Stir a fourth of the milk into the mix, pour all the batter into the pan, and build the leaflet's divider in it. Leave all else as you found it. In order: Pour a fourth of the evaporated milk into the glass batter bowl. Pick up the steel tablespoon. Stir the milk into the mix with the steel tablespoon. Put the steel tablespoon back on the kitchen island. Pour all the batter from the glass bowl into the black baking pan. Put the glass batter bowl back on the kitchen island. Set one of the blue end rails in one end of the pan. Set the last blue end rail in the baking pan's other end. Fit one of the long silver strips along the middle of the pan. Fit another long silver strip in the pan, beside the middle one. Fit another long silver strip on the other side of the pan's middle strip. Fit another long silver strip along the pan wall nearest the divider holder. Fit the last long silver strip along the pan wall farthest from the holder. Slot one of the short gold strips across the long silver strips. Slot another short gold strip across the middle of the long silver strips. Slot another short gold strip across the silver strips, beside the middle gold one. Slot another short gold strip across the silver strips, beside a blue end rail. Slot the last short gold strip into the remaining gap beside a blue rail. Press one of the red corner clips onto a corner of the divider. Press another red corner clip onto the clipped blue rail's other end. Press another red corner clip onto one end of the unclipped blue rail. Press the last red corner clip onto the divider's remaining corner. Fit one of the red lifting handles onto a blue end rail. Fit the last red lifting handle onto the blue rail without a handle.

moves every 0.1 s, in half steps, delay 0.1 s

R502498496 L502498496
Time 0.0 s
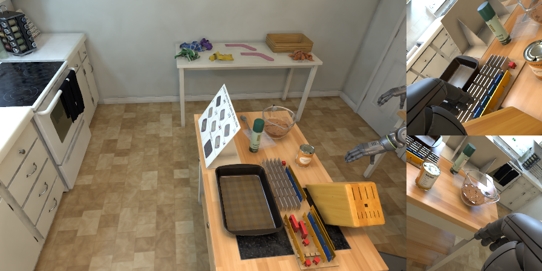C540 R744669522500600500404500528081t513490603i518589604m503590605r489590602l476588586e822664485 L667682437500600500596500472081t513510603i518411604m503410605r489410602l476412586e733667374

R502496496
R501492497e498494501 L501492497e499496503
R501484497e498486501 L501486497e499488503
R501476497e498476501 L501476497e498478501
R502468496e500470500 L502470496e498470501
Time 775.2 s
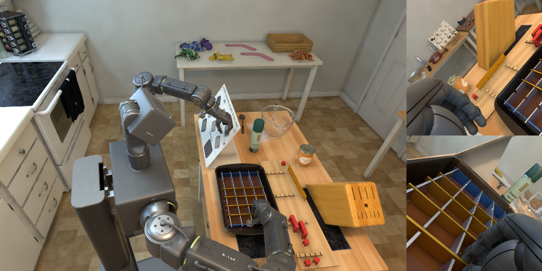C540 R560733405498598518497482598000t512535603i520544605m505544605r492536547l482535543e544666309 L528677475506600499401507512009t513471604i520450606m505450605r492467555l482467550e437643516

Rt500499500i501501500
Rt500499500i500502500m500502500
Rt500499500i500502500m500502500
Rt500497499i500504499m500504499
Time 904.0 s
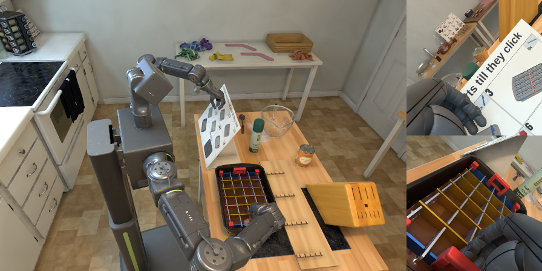C540 R556726393501600499495501600008t512529604i520549605m504549604r491536547l482535543e506663323 L523677524507600499401507513009t513471604i520450606m505450605r492467555l482467550e433642565

R496486500t503521492i499491497m501492497
R496484500t503520492i499492497
Rt503519493
Rt502517494
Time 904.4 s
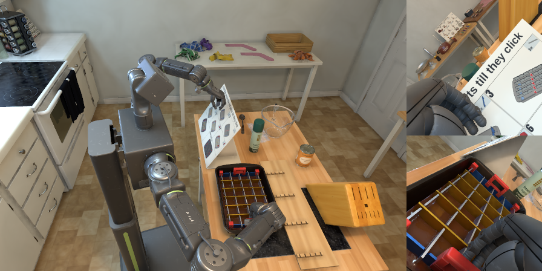C540 R555725393500600499495501600009t512529604i519550605m505550605r491536547l482535543e505662323 L524677524506600499401506513009t513471604i520450606m505450605r492467555l482467550e433642565

Rt502516494i499492497m499492496
Rt501515495i500493498
Rt501514495m499493497
hold
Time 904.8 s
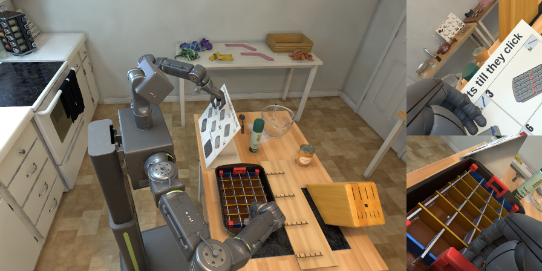C540 R555724393501600499495501600009t512528604i519550605m505550605r491536547l482535543e505662323 L523677524506600499401507513009t513471604i520450606m505450605r492467555l482467550e432642565

Ri499494498
Rt501513496
hold
hold
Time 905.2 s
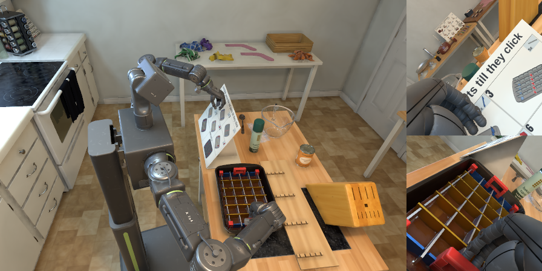C540 R555724393501600499495501600009t512528604i520550605m505550605r491536547l482535543e505662323 L523677524506600499401507513009t513471604i520450606m505450605r492467555l482467550e433642565

R497500501t501512496i499495498m500494497
R497502501
Rt501511496
Rt501512496
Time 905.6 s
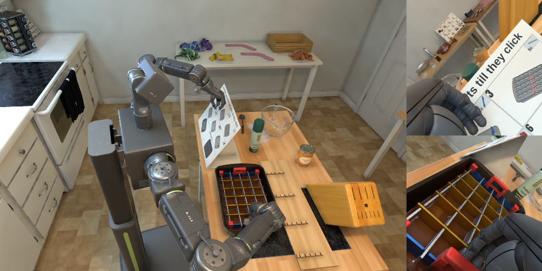C540 R555724393501600499495501600010t512528604i520550605m506550605r491536547l482535543e505662323 L523677524506600499401507513009t513471604i520450606m505450605r492467555l482467550e433642565

Rt502513495i499494498m499493496
Rt502516494i499493498m499492496
Rt502518494m499491496
Rt502520492i498491497m499490495
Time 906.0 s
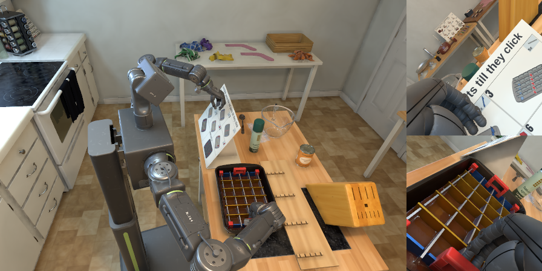C540 R555725393501600499495501600009t513528604i520550605m505550605r491536547l482535543e505662323 L523677524506600499401507513009t513471604i520450606m505450605r492467555l482467550e433642565

Rt502519493i498492497
Rt501509497i499496499m500495498
Rt500499500i501500500m501500500
Rt500499500i501501500m501501500
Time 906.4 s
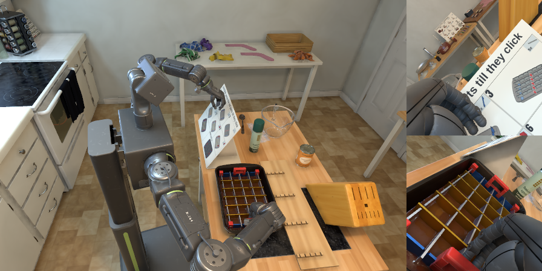C540 R555725393501600499495501600009t512528604i520550605m505550605r491536547l482535543e505662323 L523677524506600499401507513009t513471604i520450606m505450605r492467555l482467550e433642565

Rt500498500i500502500m500502500
Rt500498500i500503500m500502500
Rt500497500i500504500m500503500
Rt500495500i500505500m500505500r500498502l500500502
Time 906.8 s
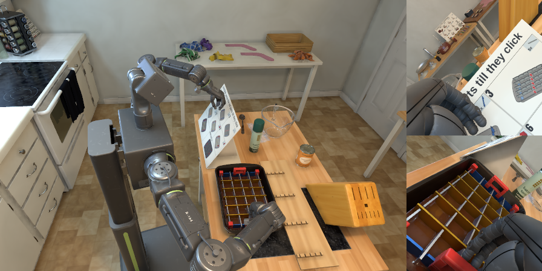C540 R555724393501600499495501600014t512526605i520552606m505552605r491536547l482535543e505662323 L523677524506600499401507513009t513471604i520450606m505450605r492467555l482467550e433642565

Rr500498505l500498504
Rr500499504l501497504
Rr500500503l501498504
Rr500500502l500500502
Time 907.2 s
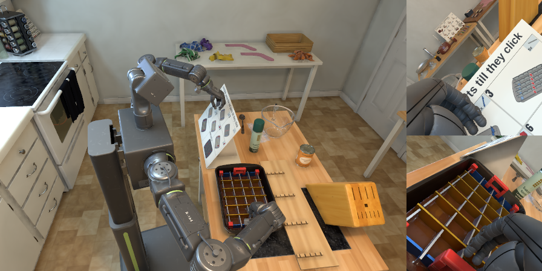C540 R555724393501600499495501600023t512521605i520557606m505557605r492534551l482534546e505662323 L523677524506600499401507513009t513471604i520450606m505450605r492467555l482467550e433642565

Rl500500502
Rr500500502
hold
Rr500500502l501500501
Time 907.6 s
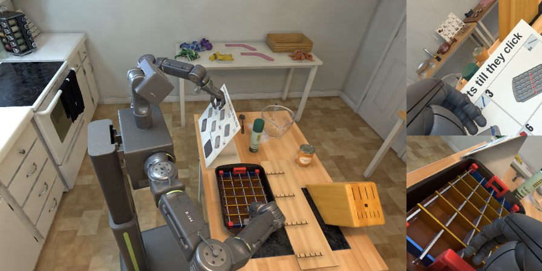C540 R555724393501600499495501600024t512521605i520557606m505557605r492534553l482533549e505662323 L523677524506600499401507513009t513471604i520450606m505450605r492467555l482467550e433642565

hold
R498492499
R498468499r500500501l500500501
R499438497503500499500t500497500i499503500m500503500
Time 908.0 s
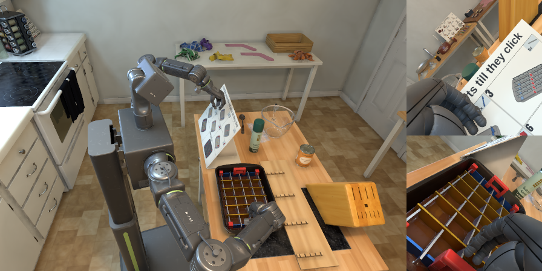C540 R555724393501600499495501600024t512521605i520557606m505557605r492534555l482533550e505662323 L523677524506600499401507513009t513471604i520450606m505450605r492467555l482467550e433642565

R503410493511500500500t500492500i499509500m500509500
R508390486522500501500t500490500i500510500m500510500
R513378482531500503500m500508500
R513380480534500502500
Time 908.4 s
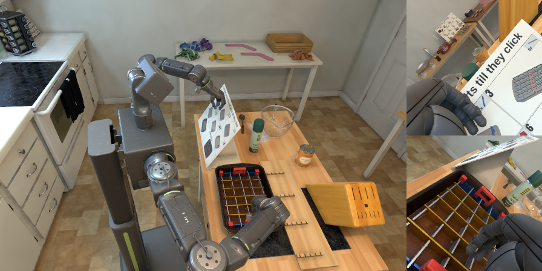C540 R556711392501600504495496600037t512515605i520565606m505564605r492534555l482533550e502661321 L523677524506600499401507513009t513471604i520450606m505450605r492467555l482467550e433642565

R509416484525500502500
hold
R499486497
hold
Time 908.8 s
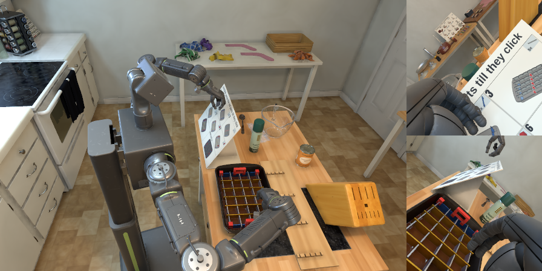C540 R558695390500598520495480598045t512511605i520568606m505568605r492534555l482533550e499660320 L523677524506600499401507513009t513471604i520450606m505450605r492467555l482467550e433642565

hold
L493498501t500501501i500499500m500499500
L466490511t500507501i500493500m500493500
L437480523t500512501i500488500m500487500
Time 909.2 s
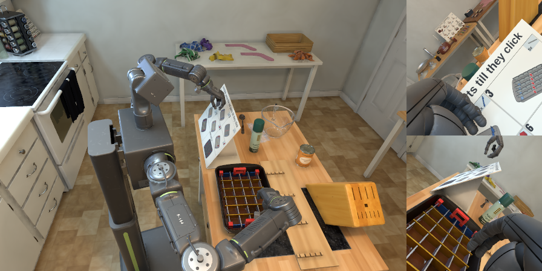C540 R558695390499598520495480598045t512511605i520568606m505568605r492534555l482533550e499660320 L523677524506600499401507513009t513472604i520450606m505450605r492467555l482467550e432642565

L416472532t500517500i500484500m500483500
L411472533
L437480524
L466490511m500498500
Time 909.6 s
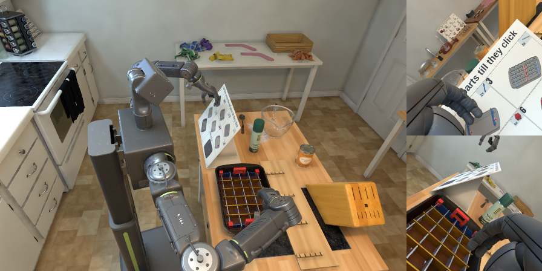C540 R558695390499598520495480598045t512511605i520568606m505568605r492534555l482533550e499660320 L511673528507600499401507512040t513487605i520435606m505434605r492467555l482467550e422653566

Lt500501500
hold
hold
hold
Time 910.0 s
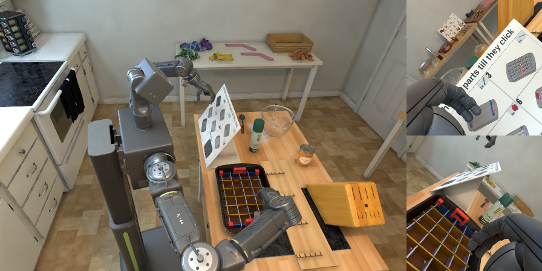C540 R558695390499598520495480598045t512511605i520568606m505568605r492534555l482533550e500660320 L508672530507600499401507512045t513490605i520432606m505432605r492467555l482467550e419656566

hold
hold
L497498501
hold
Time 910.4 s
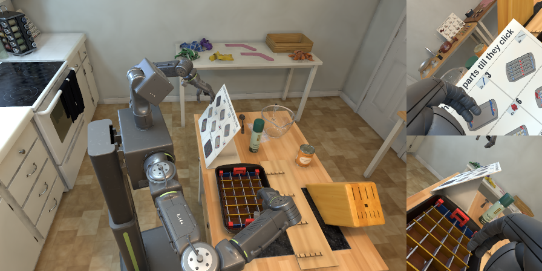C540 R558695390499598520495480598045t512511605i520568606m505568605r492534555l482533550e499660320 L507672530507600499401507512045t513490605i520432606m505432605r492467555l482467550e419656566

hold
hold
hold
hold
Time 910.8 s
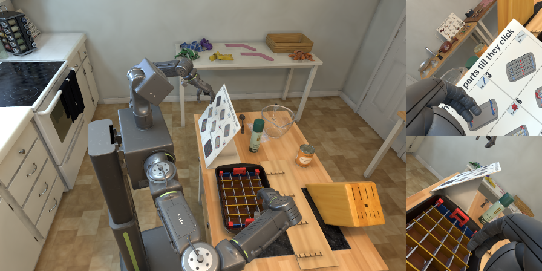C540 R558695390499598520495480598045t512511605i520568606m505568605r492534555l482533550e499660320 L507672530506600499401507512045t513490605i520432606m505432605r492467555l482467550e419656566

hold
hold
hold
hold
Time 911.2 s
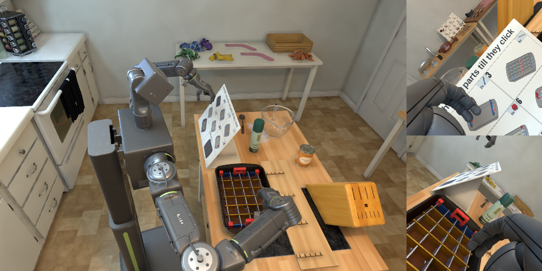C540 R558695390499598520495480598045t512511605i520568606m505568605r492534555l482533550e499660320 L507672530506600499401507512045t513490605i520432606m505432605r492467555l482467550e419656566

hold
hold
hold
hold
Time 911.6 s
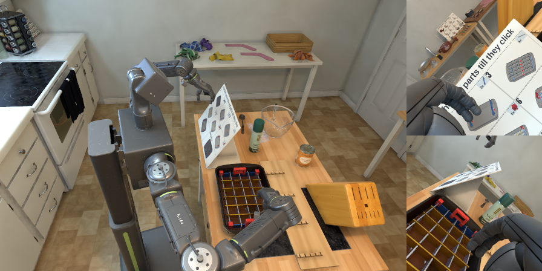C540 R558695390499598520495480598045t512511605i520568606m505568605r492534555l482533550e499660320 L507672530506600499401507512045t513490605i520432606m505432605r492467555l482467550e419656566

hold
hold
hold
hold
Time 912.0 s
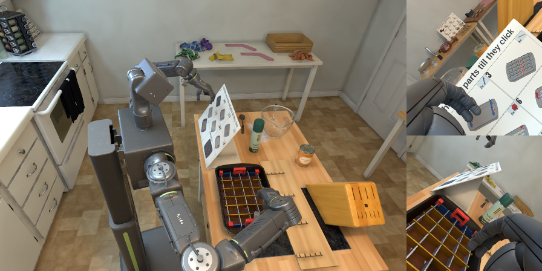C540 R558695390499598520495480598045t512511605i520568606m505568605r492534555l482533550e499660320 L507672530506600499401507512045t513490605i520432606m505432605r492467555l482467550e419656566

done
